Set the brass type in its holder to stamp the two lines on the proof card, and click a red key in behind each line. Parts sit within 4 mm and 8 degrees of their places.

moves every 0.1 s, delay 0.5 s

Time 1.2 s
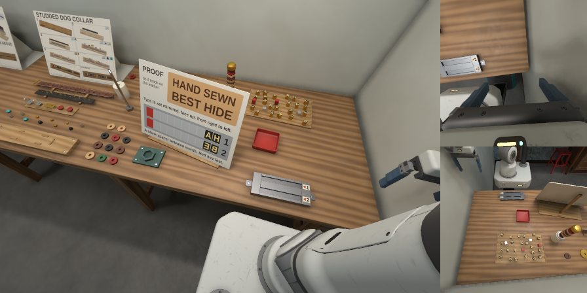C556 R615614292500600500596500472110e542513252

hold
R500502500
R500507500e500507500
R500515500e500516500
R500522500e500522500
R500527500e502523501
R500527500e502523501
R500525500e501523501
R500522500e500522500
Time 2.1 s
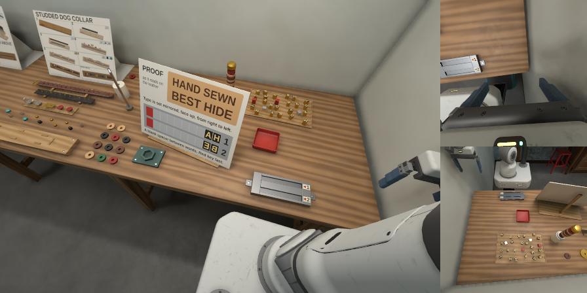C556 R614615292500600500596500472110e542512252

R500521500e500522500
R500522500e500522500
R500521500e499522500
R500521500e500522500
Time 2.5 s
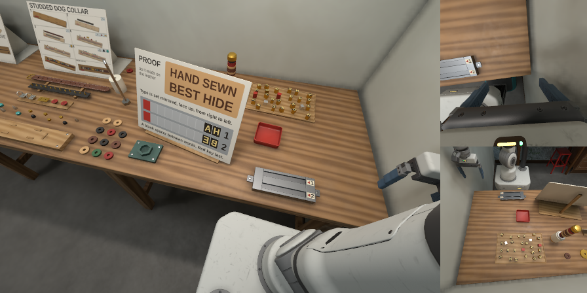C556 R614616292500600500596500472110e543512252

R500521500e500522500
R500520500e499522499
R500515500e497522498
R500507500e497514498
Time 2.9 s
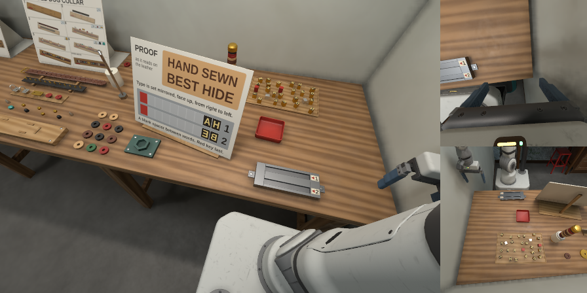C556 R614616292500600500596500472110e543512252

R500502500
hold
hold
hold
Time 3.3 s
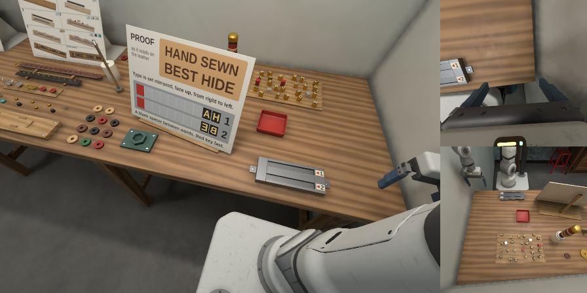C556 R614616292500600500596500472110e543512252

R499500501500500500460
R499500504500499500460
R498501512500496500460
R496501522500493500460
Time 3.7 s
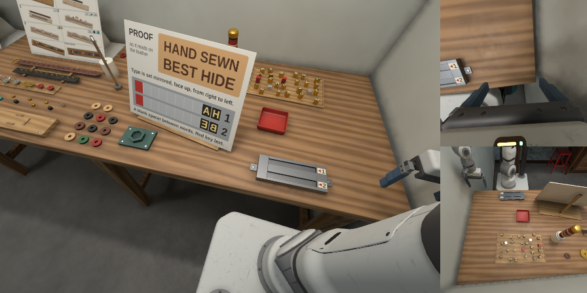C556 R615614292500600500596500472110e542513252

R493502536500489500460
R491502547500486500460
R489503558500482500460
R488503565501480500460
R487504569501478500464
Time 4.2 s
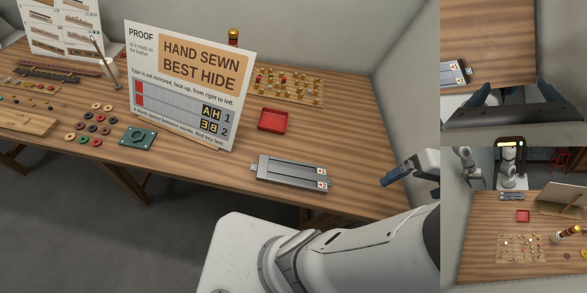C556 R614614294500600500597500474098e543513252

R487504571501478501500
R487505572501478501500
R486505571501478500500
R486506571501478500500
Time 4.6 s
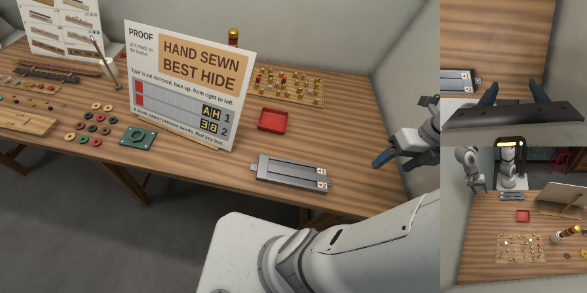C556 R611615312500600499600500493062e549513257

R487506571501478500500
R487506572501478500500
R487506571501478500500
R486506571501478501500
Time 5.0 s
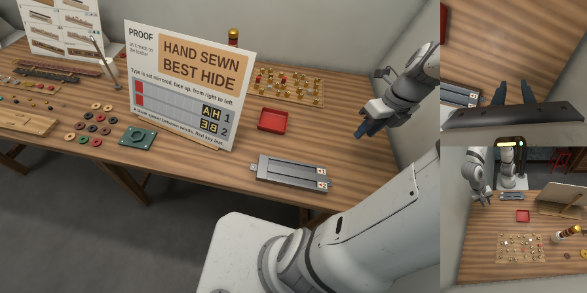C556 R605617340500600499597500523026e558516273

R487506571501478501500
R487505571501478500500
R487504571501478500500
R488504568501479500500
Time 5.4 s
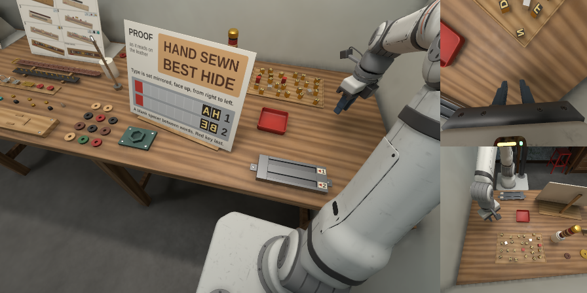C556 R600619369500600499586500552026e563523292

R489504562501480500500
R491503551501484500500
R493502541501487500500
R496502527501491500500
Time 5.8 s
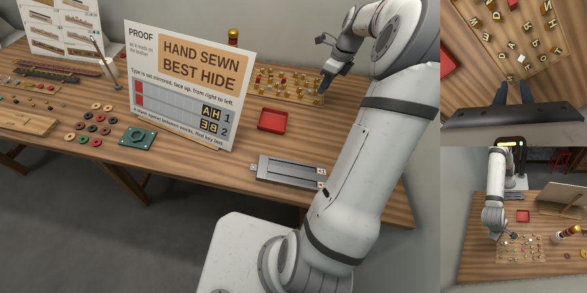C556 R594622398500600499566501575026e565536314

R498501516501495500500
R500500507
hold
hold
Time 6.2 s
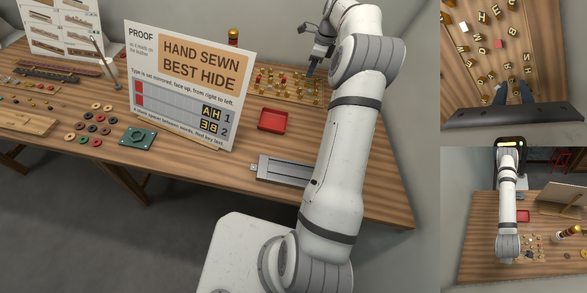C556 R589623422500600499543501590026e565556333

hold
R501501500
R501504500
R502510501503499499500
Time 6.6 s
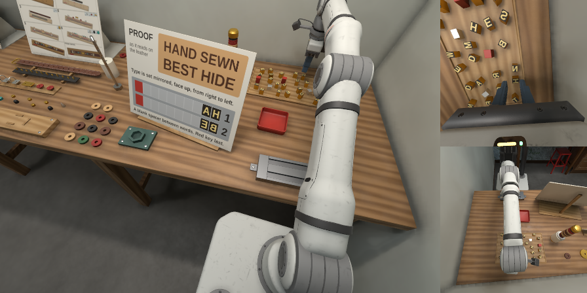C556 R588624431500600500536500593026e565568340

R503516502506499497500
R503518501506500498500
R501518501
R501513501
R500507500
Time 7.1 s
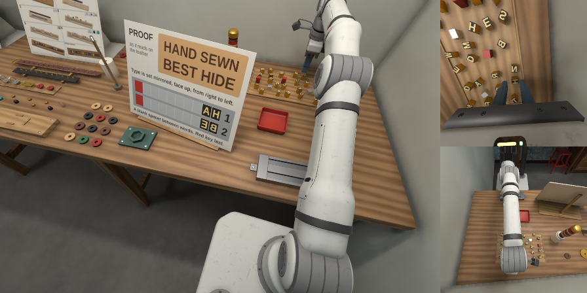C556 R588624431500600500536500593026e565568340

R500502499
hold
hold
hold
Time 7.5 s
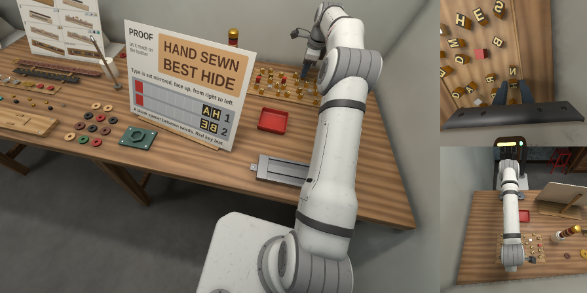C556 R589631431502600507535493593026e565563338

R500500500500500500484
hold
hold
hold
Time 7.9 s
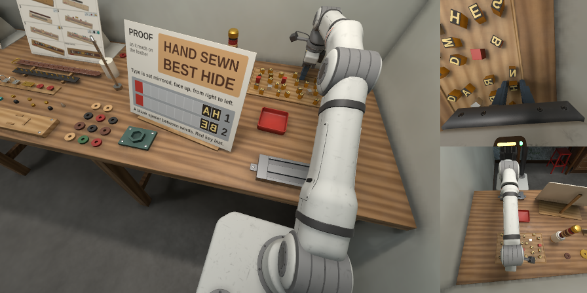C556 R589633431502600507535493593026e565563338

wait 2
R500495500500500500493
R500487500
R500477499
R499467499
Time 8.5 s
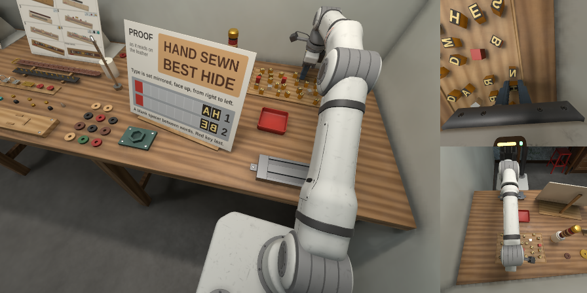C556 R589633431502600507535493593017e565564338

R499468495
R498479489
R496491476499499500500
R492497461499498500500
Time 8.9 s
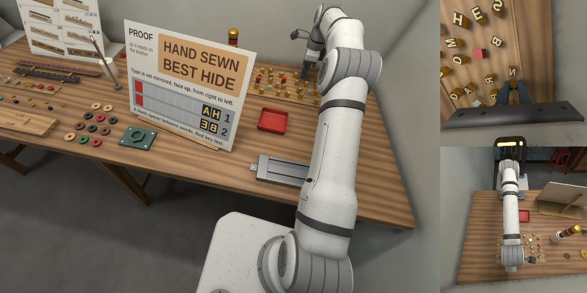C556 R589630431502600507535493593017e565563338

R489498446499498500500
R487499435499498500500
R487500430498498500500
R486500427498498501500
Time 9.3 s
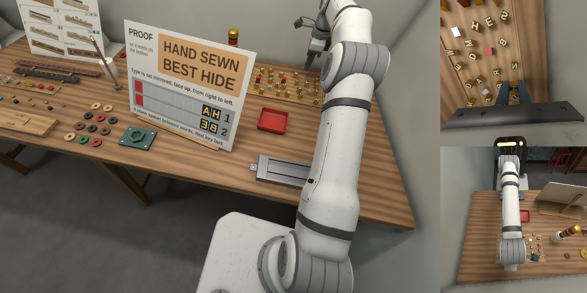C556 R589620428502600507535493593017e564559335

R486500427498497501500
R485500427498497501500
R485500427497498500500
R485500427497498500500
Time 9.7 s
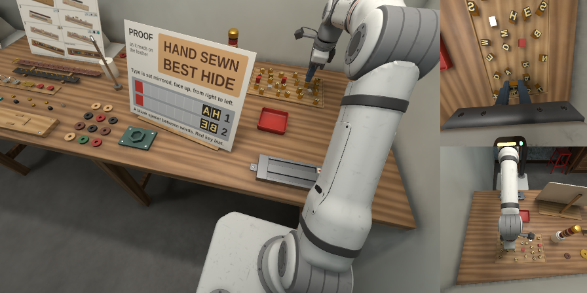C556 R584620406502600506532494594017e561539318

R486500427498497500500
R486500427498497501500
R486499427498498501500
R486499428498498501500
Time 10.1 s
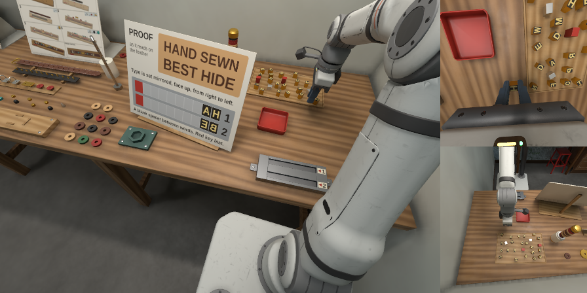C556 R578620377501600505529495596017e556523295

R487500433498498500500
R489500441498498500500
R491500456498498500500
R494501471
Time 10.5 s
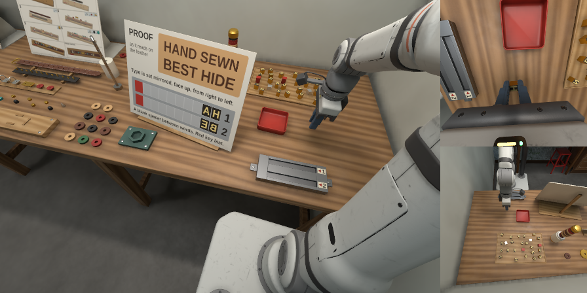C556 R573620347501600503526497597017e550515272

R497504485
R499507494
R500507499499500500500
R500506500
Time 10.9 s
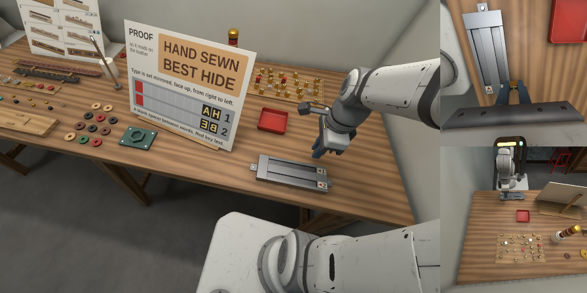C556 R568620321501600502523498597017e542513247

R500504500
R500501500
hold
hold
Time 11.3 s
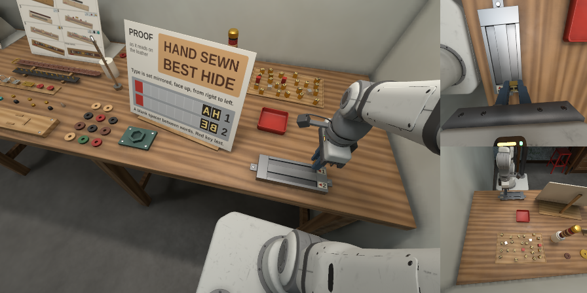C556 R566622315500600501522499597017e540514240

hold
R502504502
R504508503
R505511502
R504511500
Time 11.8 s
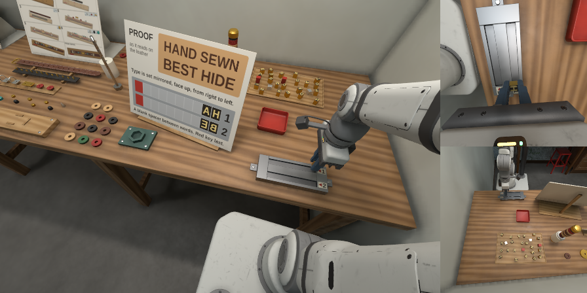C556 R566623315500600500522500598017e540513242

R502510500
R501508500
R501506500
R502505499
R502504500
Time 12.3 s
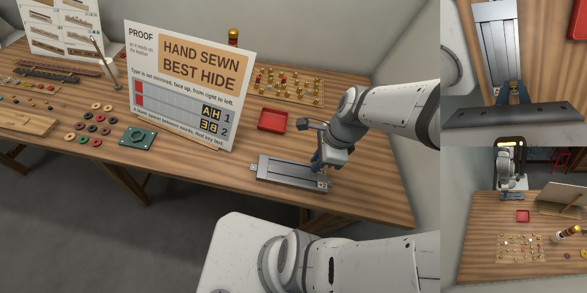C556 R568626316500600500522500597017e541513245

R503502500
hold
hold
R501500500500500500500
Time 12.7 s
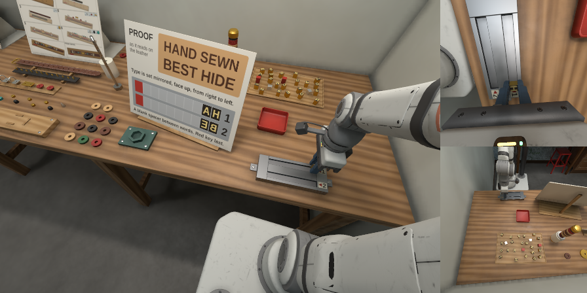C556 R568630316500600500522500597017e542513248

hold
hold
hold
R500500500
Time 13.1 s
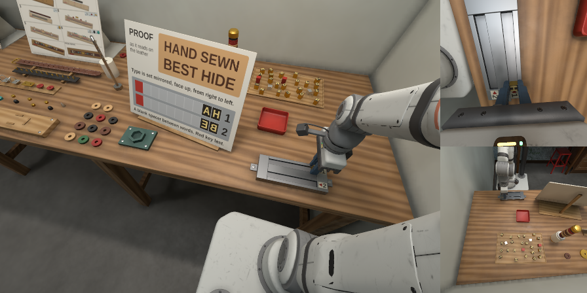C556 R569631316500600500522500597017e543513249

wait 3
R500499500500500500510
R500500500500500500509
hold
R500500500
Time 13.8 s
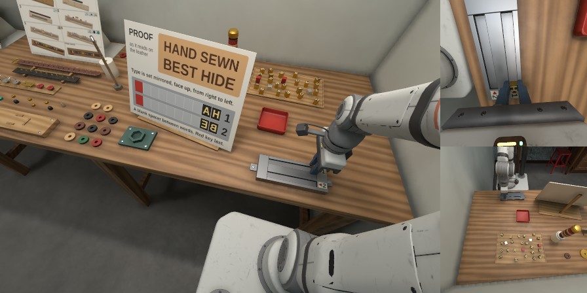C556 R569631316500600500522500597017e543513249

hold
R501497500
R502493500
R502487501
R501482504500502500500
R502483517500506500500
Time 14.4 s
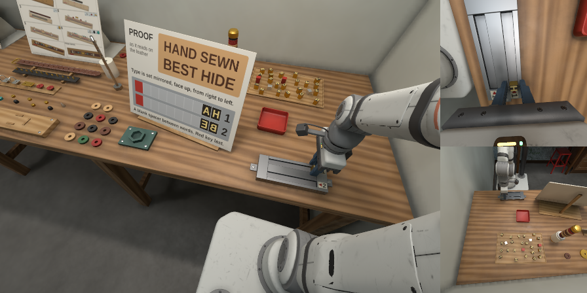C556 R569631316500600500522500597026e543513249

R504489534500512500500
R507496552500518500500
R509499565500522500500
R509500573500525500500
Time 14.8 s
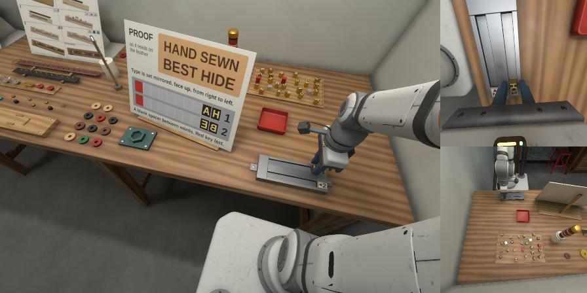C556 R569628316500600500522500597026e542513247

R509500576500526500500
R510500576501527500500
R510500575501527500500
R510500576501527500500
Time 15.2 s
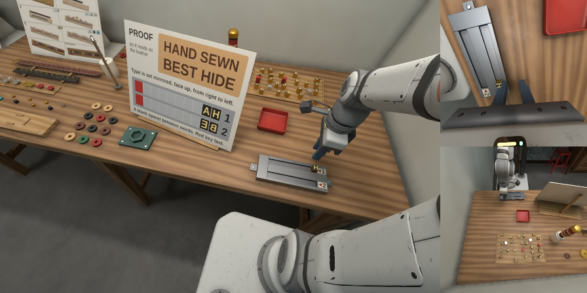C556 R571623328500600500537500593026e545513255

R510500576501526500500
R509501574501526500500
R509502570501525500500
R507506558501520500500
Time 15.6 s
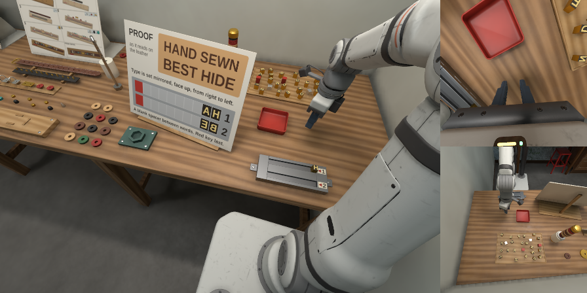C556 R575623358500600499567500574026e552517281

R506509541501514500500
R503509523501508500500
R502506510501504500500
R500503502
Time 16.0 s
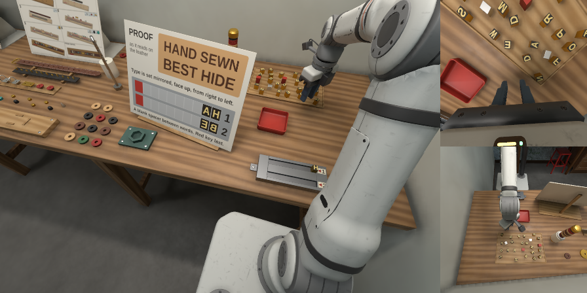C556 R579623389500600499590500544026e557529305

hold
hold
R500500500
R500502500
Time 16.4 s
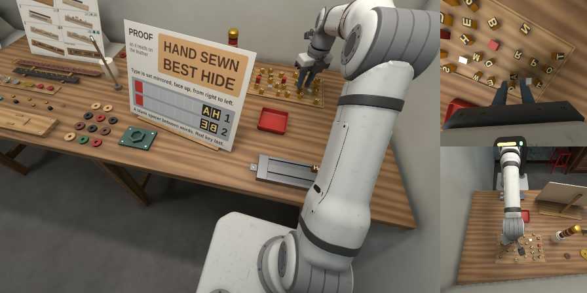C556 R581627407500600500597500524026e560540320

R500505500500499500500
R499511500
R499514500
R500512500
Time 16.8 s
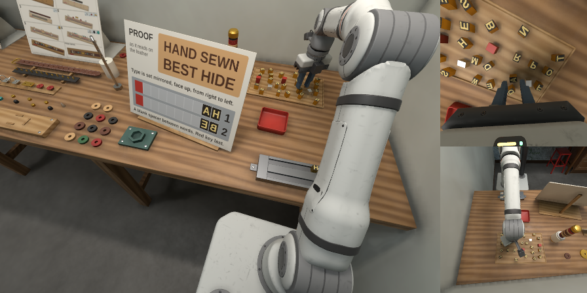C556 R581628407500600500597500523026e560541321

R500508500
hold
R500501500
hold
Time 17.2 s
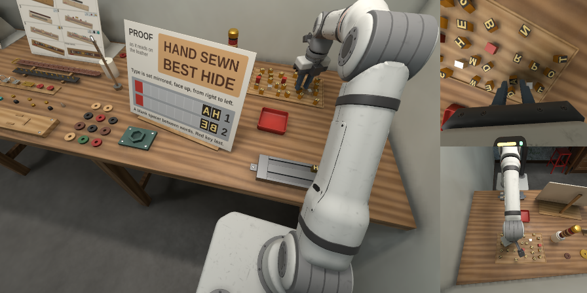C556 R581631407500600500597500523026e560541321

hold
R500500500500500500484
hold
hold
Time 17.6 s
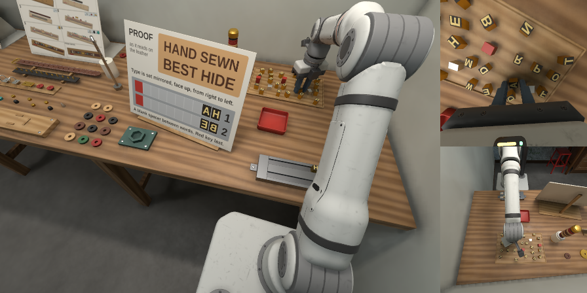C556 R581634407500600500597500523026e560542322

hold
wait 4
R500498499500500500493
R500491499
R500483500
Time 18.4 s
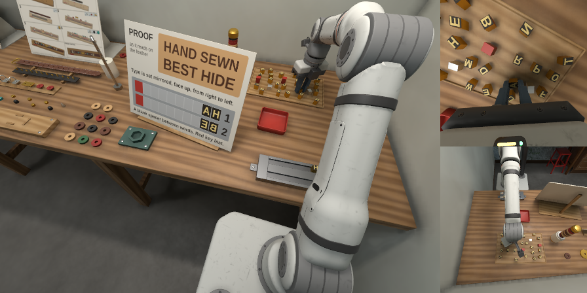C556 R581634407500600500597500523018e560542322

R500472500
R499467497500502500500
R498474489500507500500
R496486478500514500500
R493496462499524500500
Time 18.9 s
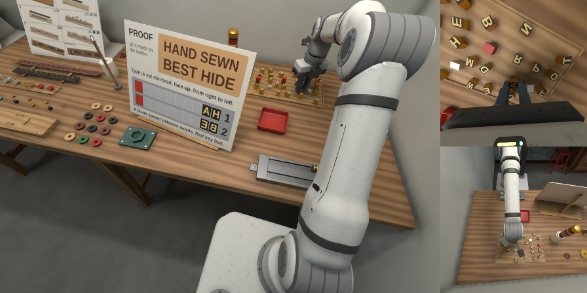C556 R581632407500600500597500523017e560542322

R490498447500534500500
R488499436500541500500
R487499432500544500500
R487500431499544500500
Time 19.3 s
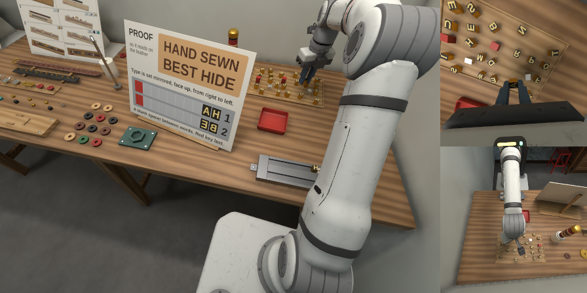C556 R580621405500600500599500517017e559538318

R488500430499544500500
R488500430499545501500
R487500430499545501500
R487499430499545501500
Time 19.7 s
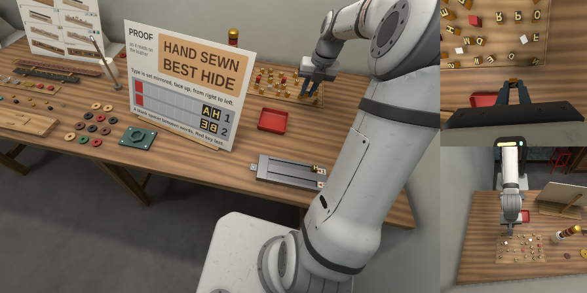C556 R576620383500600501595500469017e556526302

R487499431499545500500
R488499435499542500500
R489500442499538500500
R492502456499529500500
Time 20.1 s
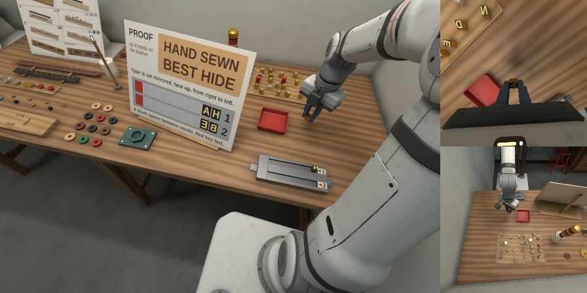C556 R571621355500600500558500419017e551516279

R495505472500519500500
R498511487500509500500
R500514495
R500513500
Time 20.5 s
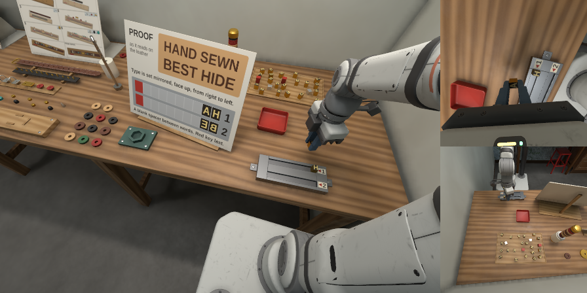C556 R566620328500600500502500400017e545513254

R500509501
R500504500500500500500
hold
R500499500
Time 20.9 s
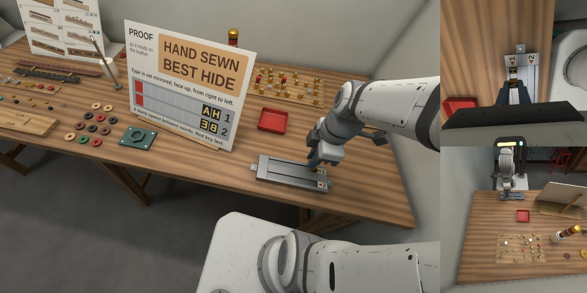C556 R564624317500600500478500402017e541513242

hold
hold
hold
R500502500
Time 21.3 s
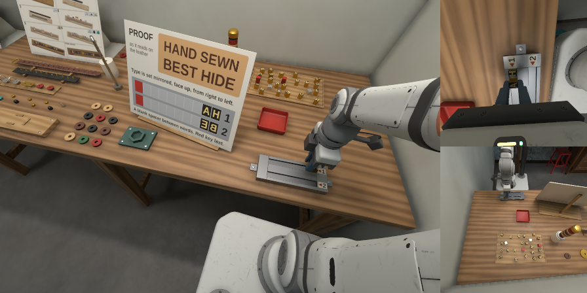C556 R564627317500600500478500402017e542513245

R501505500
R501506500
R501506500
R501506500
R501506500
R502504499
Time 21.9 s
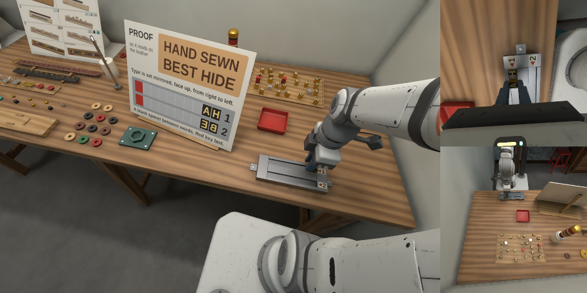C556 R564627317500600500478500402017e542513245

R503502499
hold
hold
hold
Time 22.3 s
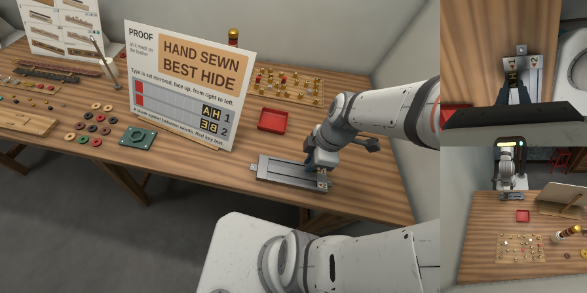C556 R565630317500600500478500402017e542513247

R501500500500500500510
R501500500500500500509
hold
R500499500
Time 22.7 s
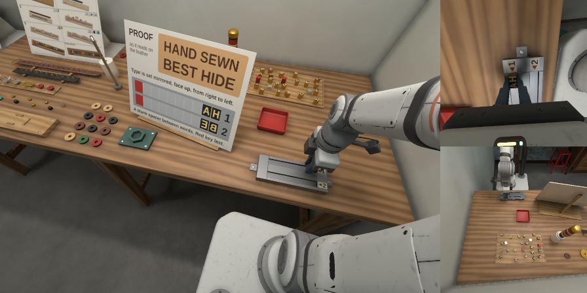C556 R565631317500600500478500402017e543513248

hold
hold
R500498500
R500494500
R500488502500501500500
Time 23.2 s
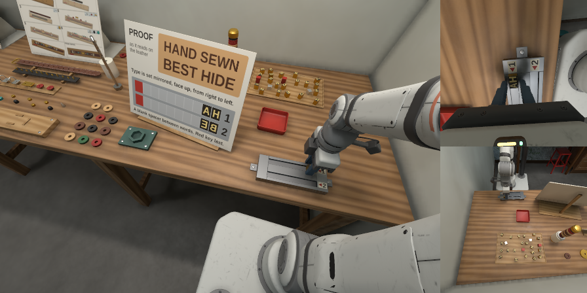C556 R566631317500600500478500402026e543513248

R502482505
R506483517500504500500
R513489535500508500500
R519496553499512500500
R523499565500514500500
